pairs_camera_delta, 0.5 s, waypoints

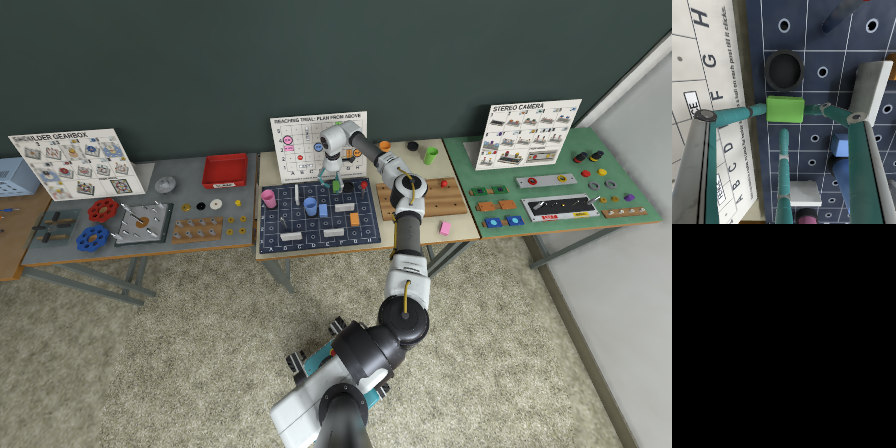R -13 -179 1202, 0 46 89, -41 81 -42, 49, tips 0 -35 199, 29 22 200, -19 11 196. Base. Head -36 62. Camera 1031, 0 -46 -89

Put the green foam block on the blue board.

position x=-1 y=+4 z=+8 grip=-6 thumb thumb_x=+0 thumb_y=+2 thumb_z=+0 index index_x=-1 index_y=-7 index_z=-1 middle middle_x=-10 middle_y=+6 middle_z=+2 | base forward=+0 left=+0 turn_left=+0.0 | head pan=+0.1 tilt=+0.0
